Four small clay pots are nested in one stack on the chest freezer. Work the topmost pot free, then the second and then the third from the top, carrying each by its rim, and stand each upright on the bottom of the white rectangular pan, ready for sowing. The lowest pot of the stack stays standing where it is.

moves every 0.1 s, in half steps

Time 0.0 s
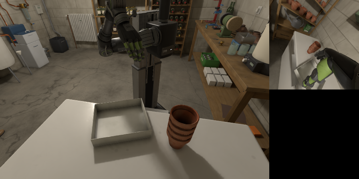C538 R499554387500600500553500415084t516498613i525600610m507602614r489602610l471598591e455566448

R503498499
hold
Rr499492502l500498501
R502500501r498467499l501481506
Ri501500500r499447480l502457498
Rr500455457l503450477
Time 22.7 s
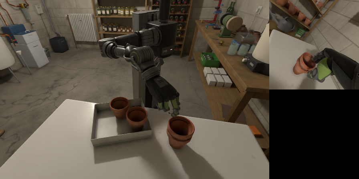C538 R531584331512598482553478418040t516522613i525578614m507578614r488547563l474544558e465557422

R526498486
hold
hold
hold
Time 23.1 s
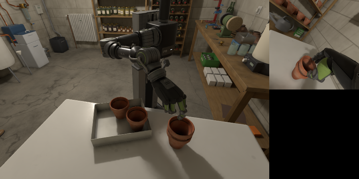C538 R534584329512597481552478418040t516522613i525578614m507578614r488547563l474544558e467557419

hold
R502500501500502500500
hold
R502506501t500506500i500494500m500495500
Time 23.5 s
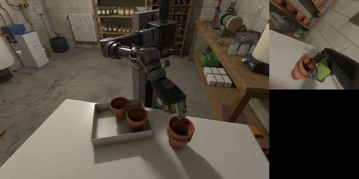C538 R534584329512597481551478417040t516523613i525578614m507578614r488547563l474544558e467557419

R501520503t500512500i500489499m500489500
R499534504t500512500i500488499m500489500
R499546504t500504500i500499500m500497500
R501546503t501508497i500498500m499497499r500500499
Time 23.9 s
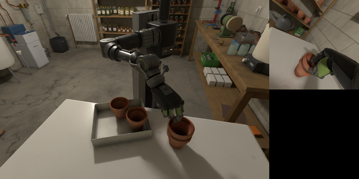C538 R534592330512598481551478417020t516533613i526569614m507569614r488547563l474544558e467557420

R501536503t500501500i500502500m500498500r499500500
R502520501t500502500i500496499m500496500
Ri500497500m500497501r500500501
Ri500500501m500497500
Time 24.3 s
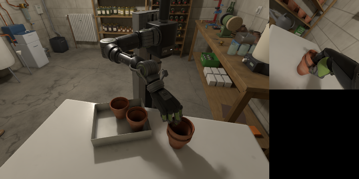C538 R534596330512597481551478417015t516535613i526567613m507566614r488546564l474544558e466558420

Ri500501500
Ri500498500m500499500
Rt501510497i500496499m500495498r500500499
Rt500501500m500498500r500499500
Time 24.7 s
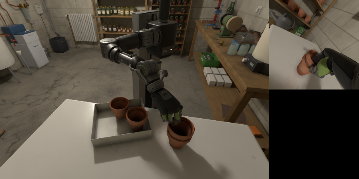C538 R534596330512597481551478417008t516538612i525563613m507562614r488547563l474544558e466558420

Rt500503500i500497499m500496500
Rt500496501i500499500m500502501
hold
Rm500502500r500501500
Ri500498500
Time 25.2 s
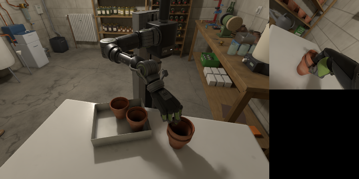C538 R534596330512597481551478417012t516535613i525562613m507564614r488546564l474544558e466558420

hold
Ri500497499
Ri500496499
Ri500496499
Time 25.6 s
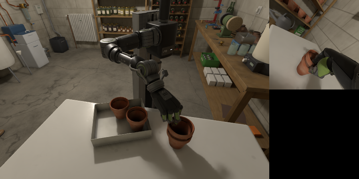C538 R534596330512597481551478417009t516535613i525557611m507564614r488547564l474544558e466558420

Rt501508498m500496499r500500499
Rr500500498l501500499
hold
Rt500506498i499497499m499497499r500500498l500500498
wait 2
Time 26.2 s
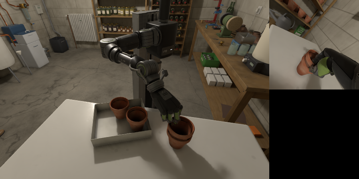C538 R534596330512597481551478417005t516537613i525557611m506561614r488547561l474544556e466558420

Rt500503500i500499500m500499500
Rt501500500i501500500m501500500r500500501l500500501
Rt500499500i500501500m501501500
Rt500498500i500502501m500502500
Rm500503500
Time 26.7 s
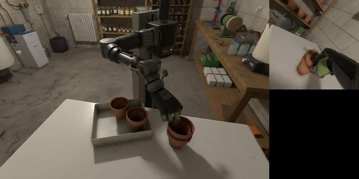C538 R534596330512597481551478417008t516535613i525557611m507562614r488547562l474544556e466558420

Rm500502500
hold
hold
Rt500505500i500498499m500496500r500500502l500500502
hold
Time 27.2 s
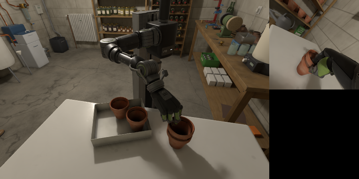C538 R534596330512597481551478417008t516536613i525558611m507562614r488547563l474544557e466558420

Rt500505500l500500501
Rt500502499i500505501m499500500
Rt502513495i499500500m499495498r500500499l500500499
Rt503524489i499494498m499490495r500500498l501500498
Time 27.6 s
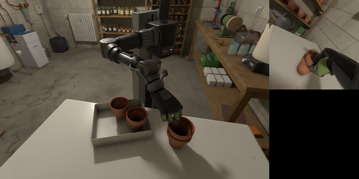C538 R534596330512597481551478417005t516539613i525560612m507562614r488547563l474544558e466558420

Rt505530484i498488496m499485492
Rt504527486r500500498l501500498
Rr500500498l500500498
Rt505527486m498489495r500500498l500500498
Rr500500498l500500498
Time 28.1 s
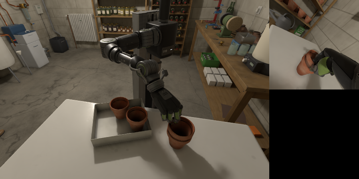C538 R534595330512597481551477417001t515541612i525558611m507559612r488547561l475544555e466558420

Rt506528485i499489496m499488495r500500498l500500498
hold
R500498500t506528486r500500498l500500498
R502488501
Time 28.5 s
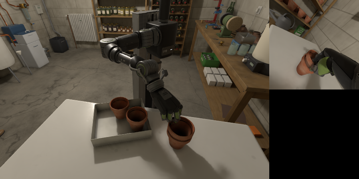C538 R534595330512597481551477417001t516541612i526558612m509557612r488547559l475544553e466558420

R503474502
R503448502r500500498l500501499
R498426503
R477416506500498500500
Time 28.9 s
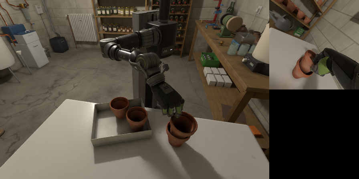C538 R534587330512597481551478417000t514542612i526558612m509559613r488547557l474545551e467557420

R450422509500494500500t508526486m496487494r500501499l500501500
R419446515500492500500
R400476519500490500500
R389494521500490500500
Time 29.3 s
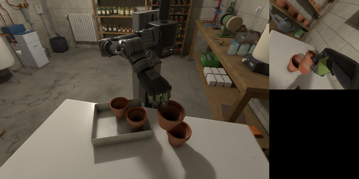C538 R519576332513598482556478420001t515541612i526558612m507558613r488548556l474546551e463558425

R389498521500488500500
R390498519500488500500
R391496518500488500500
R390496519500488500500
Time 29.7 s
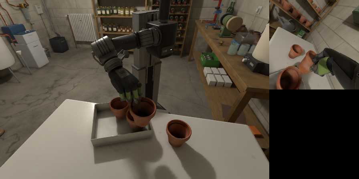C538 R496576336515597483562477425001t515541612i526558612m507558613r488548556l474546551e459562433

R390496519500488500500
R392496520500490500500
R396496518502490501500
R409496516501490503500
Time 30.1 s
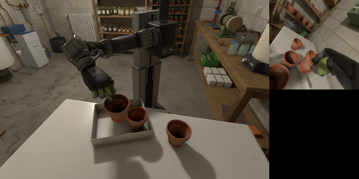C538 R473575340516597484568477430001t515541612i526558612m507558613r488548556l474546551e459563434

R428496514499492502500
R447496510499494502500
R464496507502496501500
R483496503t508527486i497488496m499488494
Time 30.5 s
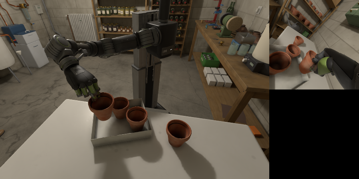C538 R461575342517597484571477434001t515541612i526558612m507558613r488548556l474546551e460561430

hold
hold
hold
hold
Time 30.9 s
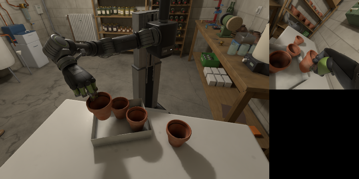C538 R460575342517597485571478433001t516541612i524558612m508558613r488548556l474546551e460560430

R504520498
R505546493
R503578495
R502596497
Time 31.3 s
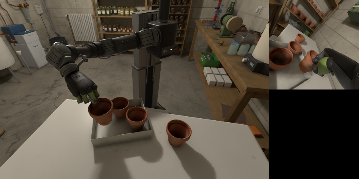C538 R460584341516598485571478434001t516541612i524558612m508557613r488548556l474546551e460562431

R502594501
R501576503
R502548504
R502530501t505521491i500491497m498492496
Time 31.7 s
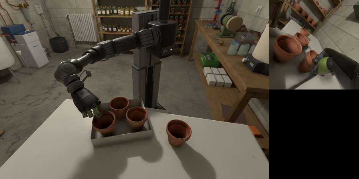C538 R460600341516598485571478433001t516541612i524558612m507557613r488548556l474546551e459564433

Rt502508498i500497499m499497499
R502502501t500499500i500501500m500501500
Rm501502500
R502500501t500500499i500503501m501503500
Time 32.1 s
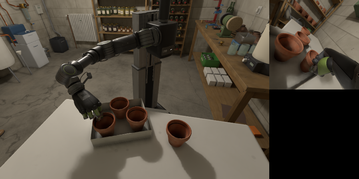C538 R460602341517597485571478433004t516537613i524557611m507558613r488548556l474546551e459565433

Rt501500499i500504501m501503500
Rt501496499i500508502m500506501r500500501l500500501
Ri501506501m500507501r500499504l500499503
Rt500497500i501505501m499506501r500499503l500499502
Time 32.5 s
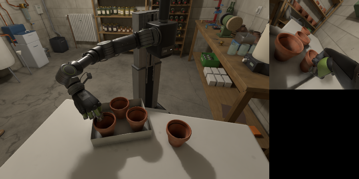C538 R460602341517597485571478433012t516535612i524563613m508564614r488547557l474545552e459565433

Rt500499501m499503501r500498503l500499504
Ri501504501r500499505l500499504
hold
Rl500500502
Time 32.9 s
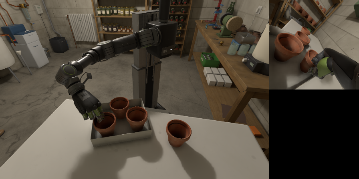C538 R460602341517597485571478433017t516534613i525566613m507567615r488546562l474544557e459565433

Rl500500501
Rl500500501
hold
R502488501t500495500i500506501m500505500
R502472501t500493500i500507501m500506500
R502446504
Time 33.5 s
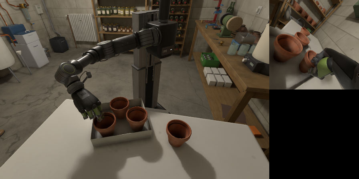C538 R460600341517597485571477433021t516532613i525568614m507569615r488546563l474544558e459564433

R501418506m500503500
R493402510t500497500i500504500m500503500
R483398518t500492500i500508500m500508500
R480412523t500487500i500513499m500513500
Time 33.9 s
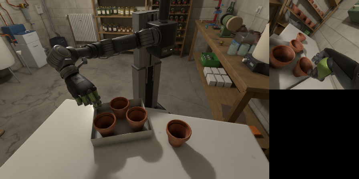C538 R458581343517597485571477433034t516525613i525575614m507575615r488546563l474544558e460562432

R480432523t500487500i500513499m500513500
R486458517
R494480508
hold
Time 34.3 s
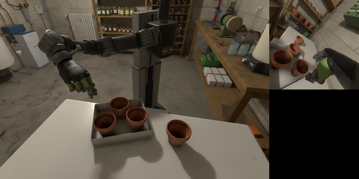C538 R455572346517597485571477433058t516513613i525588613m507588615r488546563l474544558e460560430

Rt500499500
hold
hold
hold
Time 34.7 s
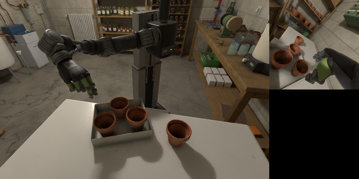C538 R455572346517597485571478433060t516512613i525588613m507588615r488546563l474544558e460560430

hold
hold
hold
hold
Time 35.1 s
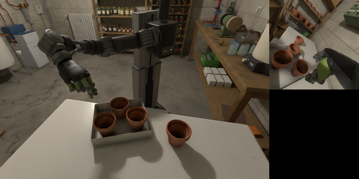C538 R455572346517597485571478433060t516512613i525588613m507588615r488546563l474544558e460560430

done
